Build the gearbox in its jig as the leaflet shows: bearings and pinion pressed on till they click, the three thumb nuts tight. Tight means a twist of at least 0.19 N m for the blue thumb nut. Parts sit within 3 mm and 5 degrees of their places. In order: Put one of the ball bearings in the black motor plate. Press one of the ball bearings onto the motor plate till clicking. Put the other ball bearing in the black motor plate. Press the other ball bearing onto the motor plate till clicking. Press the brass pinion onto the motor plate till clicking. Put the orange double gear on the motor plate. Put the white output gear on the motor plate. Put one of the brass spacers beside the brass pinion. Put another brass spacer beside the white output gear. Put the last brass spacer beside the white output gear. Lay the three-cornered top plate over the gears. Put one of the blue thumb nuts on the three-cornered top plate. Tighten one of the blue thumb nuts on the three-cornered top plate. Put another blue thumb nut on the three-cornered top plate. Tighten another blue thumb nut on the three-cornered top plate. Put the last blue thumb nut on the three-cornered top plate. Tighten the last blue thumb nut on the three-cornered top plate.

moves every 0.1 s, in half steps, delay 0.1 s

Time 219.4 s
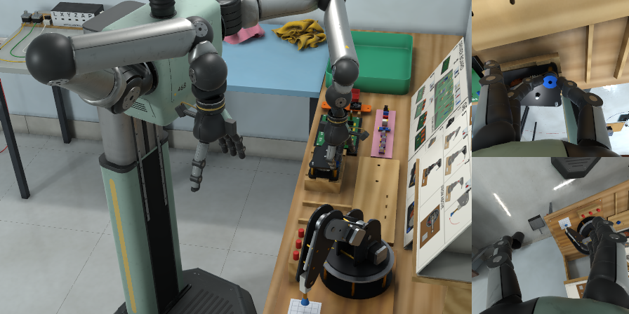C535 R482725560500600499554501584126t500425645i523574647m500574647r477574647e409651549 L566816688501600503442503419018t500519645i523414642m500483646r477421645e564706749

hold
L496498498498502500500
hold
Lt500489496i500498499m500518493
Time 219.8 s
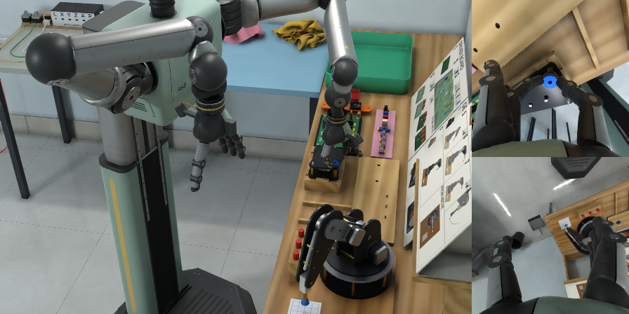C535 R482725560500600499554501584126t500425645i523574647m500574647r477574647e409651549 L566816688502600502420503440018t500518645i523414642m500483646r477421645e565705749

Lt500496499i500499500m500507498
L496498498500496500500t500501500m500500501
Li500501500m500499500
L496500500500494500500t500501500
L498500500500454502500t500501500m500500499
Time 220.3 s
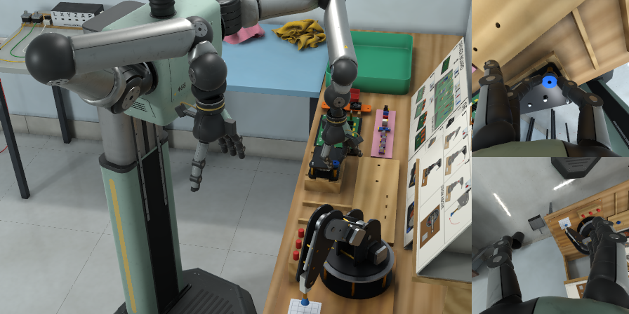C535 R482725560500600499554501584126t500425645i523574647m500574647r477574647e409651549 L566816688502600502421503438022t500520645i523415643m500480647r477421645e565705749

L498500502500408502500t500503500i500496497m500499499r500498499
L498500504500390502500t500506500i500494496m500496499r500491495e500506500
L500498502500388502500i500488492m500496499r500486492
L500496500500386500500i500482487r500486492
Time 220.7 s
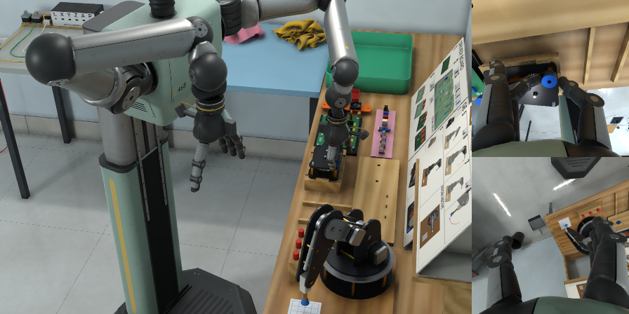C535 R482725560500600499554501584126t500425645i523574647m500574647r477574647e409651549 L566816688500600503467503406027t500522645i523419645m500478646r477419644e564706750

L498498502500386500500i500484489m500499500r500488491
L498500502500386502500i500489492r500492494e498506502
L498498502500386502500r500492493
L498498502500386502500i500496496
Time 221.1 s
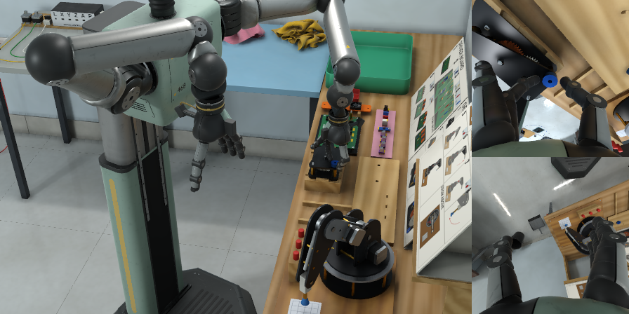C535 R482725560500600499554501584126t500425645i523574647m500574647r477574647e409650549 L566816688498600502560502420033t500526645i523404635m500475646r477404635e563708752

L498500502500386502500i500494495r500496496
L498498500500386502500r500496496
L498498500500386502500e497506506
L498498502500384502500r500496496
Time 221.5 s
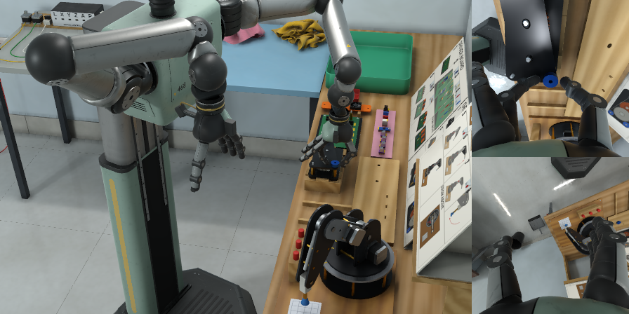C535 R482725560500600499554501584126t500425645i523574647m500574647r477574647e409650549 L566816688497600500599503483033t500526645i523398630m500475646r477401632e562711754

L498498502500394502500
L496498500500436502500
hold
L500498500500498500500
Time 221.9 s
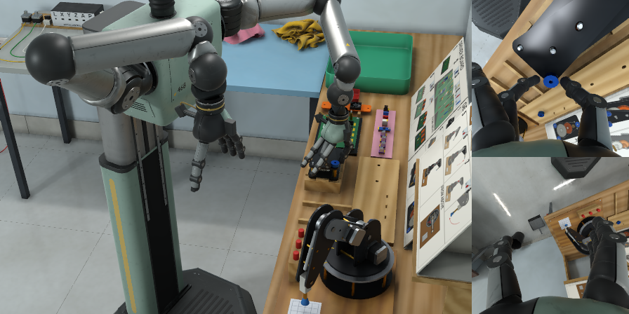C535 R482725560500600499554501584126t500425645i523574647m500574647r477574647e409651549 L566816688498600498585503553033t500526645i523397629m500475646r477401632e561712756

hold
Lt500498500r500496496
L496498502t500495500m500504500
Lm500508500
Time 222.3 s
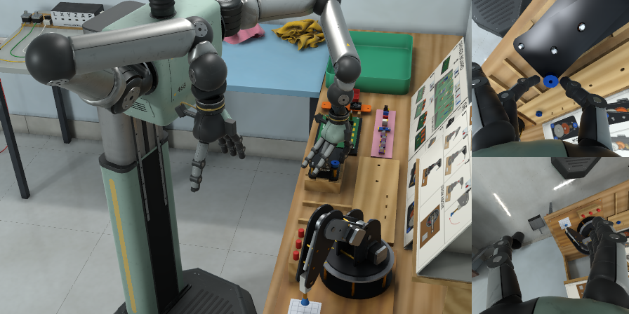C535 R482725560500600499554501584126t500425645i523574647m500574647r477574647e409651549 L566816688498600498585503553031t500524645i523397629m500476646r477401633e561712756

Lt500495500m500510500
Lt500495500m500504500r500496496
Lt500501500m500504500
L498498500500504500500t500493497i500501501m500510496r500497497
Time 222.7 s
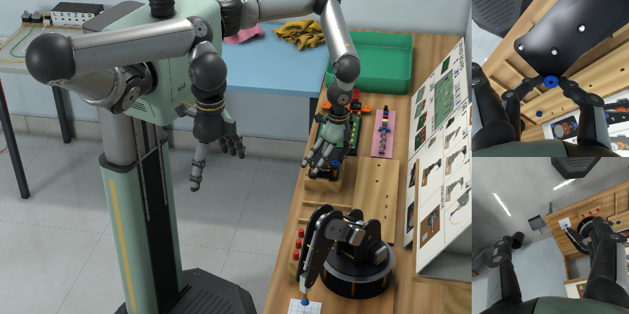C535 R482725560500600499554501584126t500425645i523574647m500574647r477574647e409651549 L566816688498600498585503553022t500521645i523397629m500482647r477402633e561712756

L498498500500528498500t500485494i500504504m500522490r500499500
L500498500500552498500t500478490i500507506m500530484r500503502e505492491
L500498500500564498500t500479491i500508506m500529485r500505504
L498498500500566498500i500507505r500506505
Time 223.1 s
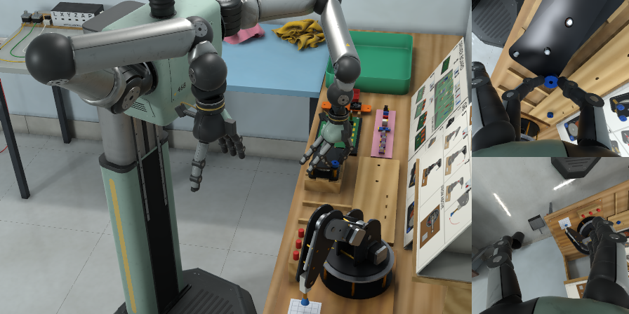C535 R482725560500600499554501584126t500425645i523574647m500574647r477574647e409651549 L566816688497600499596503529018t500520644i523402633m500484646r477404634e561711755

L498496500500566500500i500506505r500507505
L498498500500566500500i500507504
L498498500500562498500i500507504e505492491
L498496498500558498500i500507504r500504502
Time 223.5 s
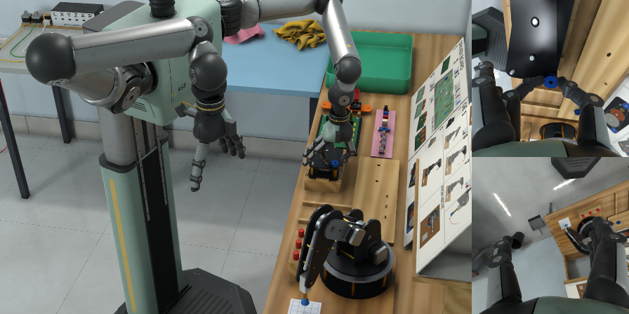C535 R482725560500600499554501584126t500425645i523574647m500574647r477574647e409651549 L566816689497600500598503480018t500520644i523411639m500484646r477411640e562711754

L498498498500556498500i500507504r500504502
L498498498500554498500i500507504r500504502
L498496498500554500500r500505503
L498498498500556500500
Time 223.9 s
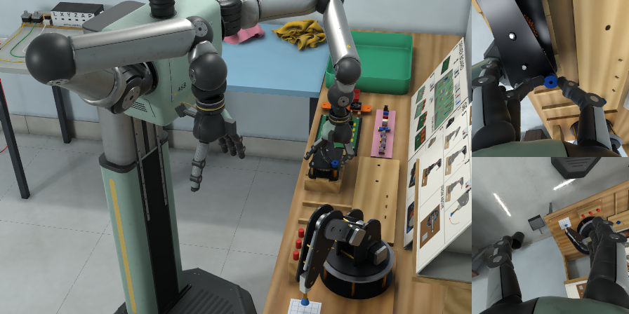C535 R482725560500600499554501584126t500425645i523574647m500574647r477574647e409651549 L566816689498600502581503442018t500520644i523419644m500484646r477415642e563710752

L498498498498556498500e503494492
L498496498498552498500
L498496498500532498500
L498498498500512500500
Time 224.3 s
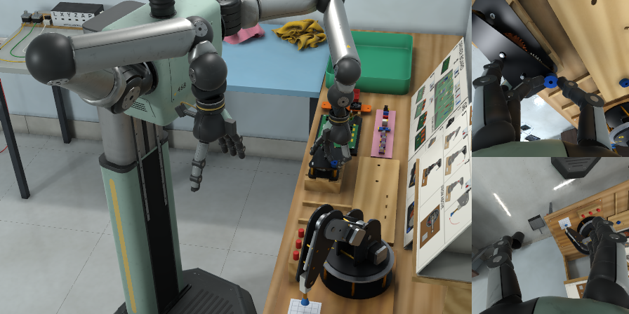C535 R482725560500600499554501584126t500425645i523574647m500574647r477574647e409651549 L566816689498600502553503415019t500520644i523420645m500483646r477419644e564708751

hold
hold
L498496498500514498500
L498496498498530498500
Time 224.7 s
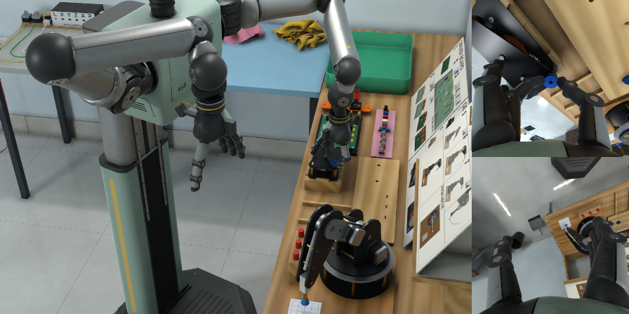C535 R482725560500600499554501584126t500425645i523574647m500574647r477574647e409651549 L566816689498600503551503414019t500520644i523420645m500483646r477419644e564708751

L498498498498536500500
L496498496500532500500
L492496497500520500500
hold
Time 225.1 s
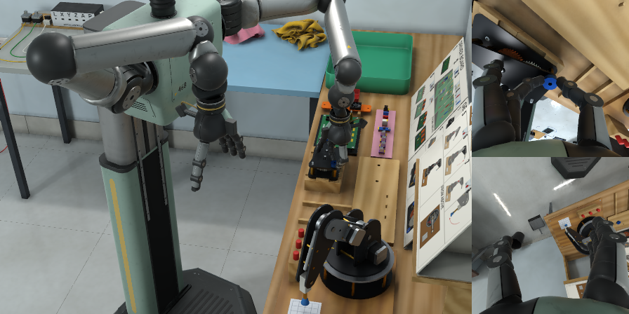C535 R482725560500600499554501584126t500425645i523574647m500574647r477574647e409651549 L567816689499600503529503404017t500518644i523420645m500484646r477419644e564708751

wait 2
L492498497t500486495i500501500m500523490
Lt500495498m500508497
Lt500501500i500499500m500500501
Li500499500m500499500
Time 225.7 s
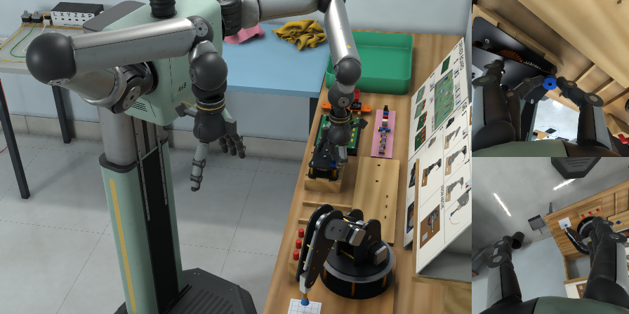C535 R482725560500600499554501584126t500425645i523574647m500574647r477574647e409651549 L567816689499600503528503404018t500519644i523421645m500483646r477419644e564708751

Lt500501500
Lt500501500m500501499
L494500501500500500500t500503500m500499499
Lt500507500i500493496m500495499r500493496
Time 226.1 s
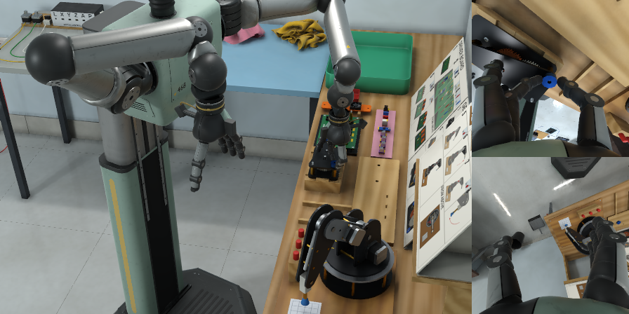C535 R482725560500600499554501584126t500425645i523574647m500574647r477574647e409651549 L566816688499600503528503404023t500521644i523420645m500480647r477419644e564708751

Lt500507500i500487492m500494499r500488493
Lt500505500i500483489m500495500r500485490
Li500487491r500487490
Li500489492m500499501r500492493
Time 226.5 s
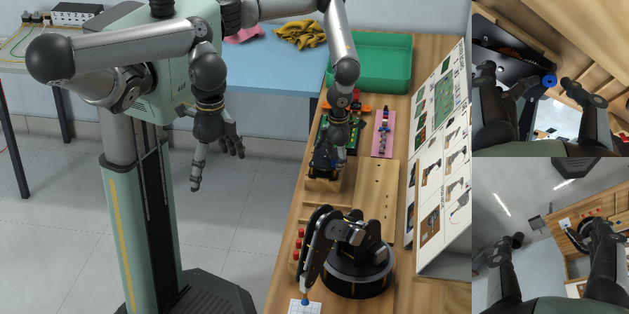C535 R482725560500600499554501584126t500425645i523574647m500574647r477574647e409651549 L566816688499600503527503404035t500527644i523407636m500474646r477406637e564708750

Lm500500501r500493494
Li500496496
Li500498498
L498498502500496500500t500499501m500502500r500494495
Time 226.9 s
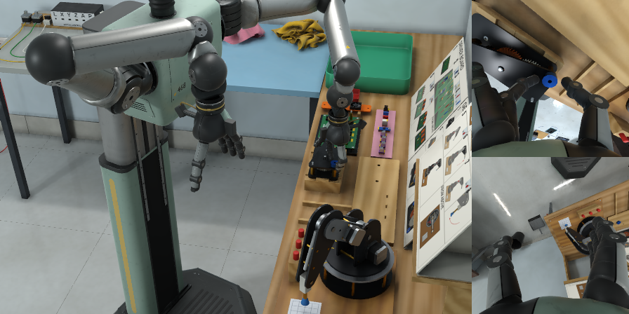C535 R482725560500600499554501584126t500425645i523574647m500574647r477574647e409651549 L566816688499600503527503404036t500528644i523399631m500474647r477403634e564708751

L498498500500478500500t500499500m500504499
L498498500500462500500t500494499i500503503m500510497r500498498
L498498502500470500500t500499500i500499500m500501500r500498498
Lm500498501
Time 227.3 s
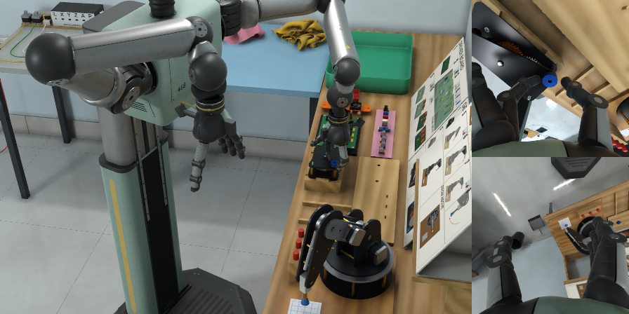C535 R482725560500600499554501584126t500425645i523574647m500574647r477574647e409651549 L566816688498600503542503409031t500526645i523398630m500478646r477398630e564709751

hold
hold
Lt500497500m500503500
L500498502t500494500m500505500
Lt500496500m500505500
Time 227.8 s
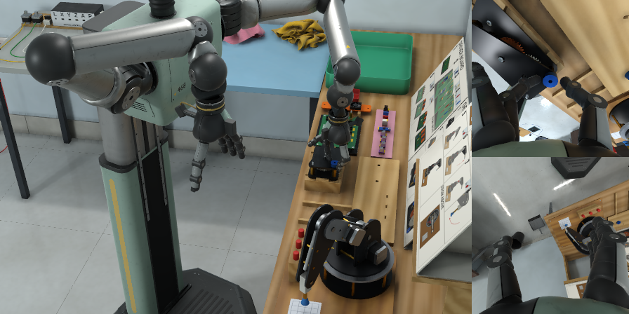C535 R482725560500600499554501584126t500425645i523574647m500574647r477574647e409651549 L566816688498600502546503411031t500525645i523399630m500477647r477397629e564709751

Lt500496500m500505500
Lt500496500m500505500
Lt500493498i500500499m500511496r500502502
L498498500500506500500t500486495i500503502m500522490r500506505
L498498500500512500500t500480491i500506505m500531484e503492494
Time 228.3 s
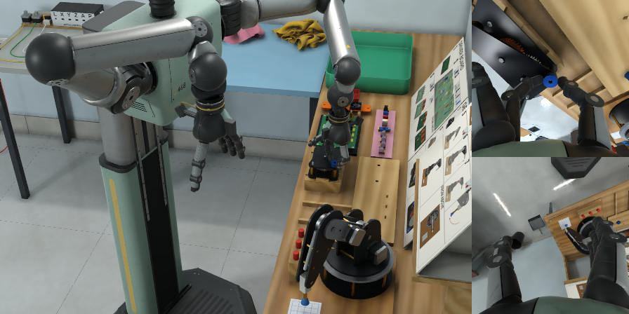C535 R482725560500600499554501584126t500425645i523574647m500574647r477574647e409651549 L566816688498600502546503411021t500521645i523400631m500482647r477398630e564709751

L498498500500518500500i500506505r500506505
L496498500500522500500t500479491i500505504m500530485r500506505
L496498500500524498500r500506505
L496498500498526498500i500503502r500507505
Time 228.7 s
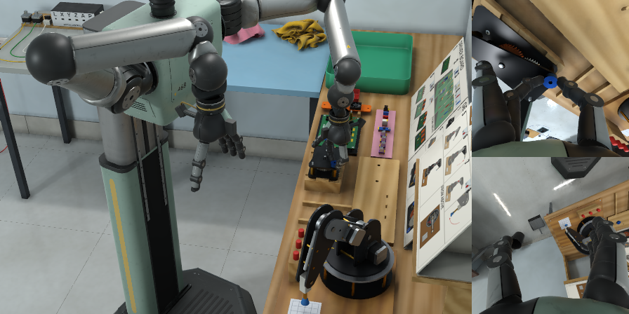C535 R482725560500600499554501584126t500425645i523574647m500574647r477574647e409650549 L566816689498600503535503406019t500520644i523407637m500483646r477404635e564708751

L494498501498528500500
L494498501500526500500
L494498501500516500500i500502501r500503501
L494498501500508500500
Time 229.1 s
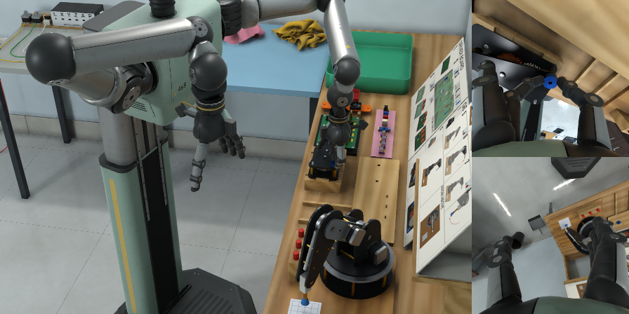C535 R482725560500600499554501584126t500425645i523574647m500574647r477574647e409650549 L566816688499600502517503401019t500519644i523410640m500483646r477411640e564708751

Li500503502r500504502
Li500504502r500506503
L494498501500502500500r500507504
L494498501500512500500
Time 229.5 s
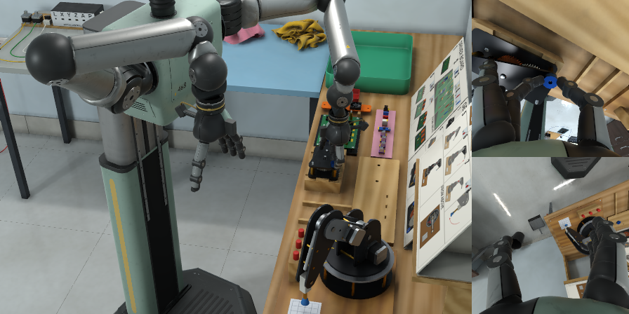C535 R482725560500600499554501584126t500425645i523574647m500574647r477574647e409650549 L566816688499600503513503401018t500519644i523415642m500483646r477417643e564707751

L496498500500522500500i500503501r500504502
L496498500500528500500
L496498500500526500500i500504502
L498498500500516500500i500504502r500501500
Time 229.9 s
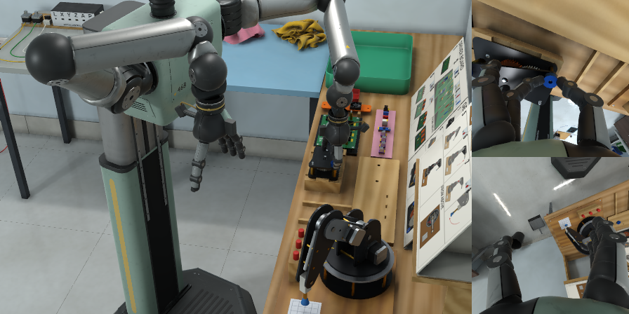C535 R482725560500600499554501584126t500425645i523574647m500574647r477574647e409650549 L566816688499600503500503400018t500519644i523418643m500483646r477421645e564707751

hold
hold
L498498502500512498500
L498498502500524498500
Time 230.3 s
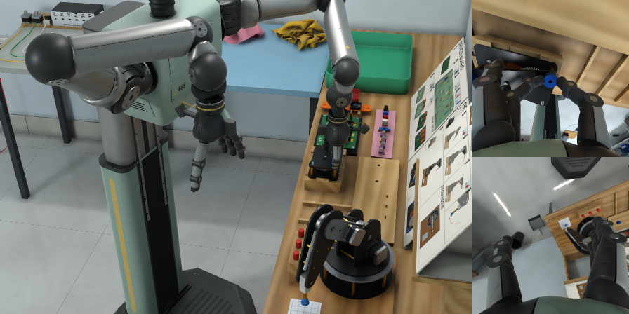C535 R482725560500600499554501584126t500425645i523574647m500574647r477574647e409650549 L566816688499600503493503400018t500519644i523421645m500483646r477422645e564707750

L498498502500528500500
L498498500500528500500
L498498500500518500500
hold
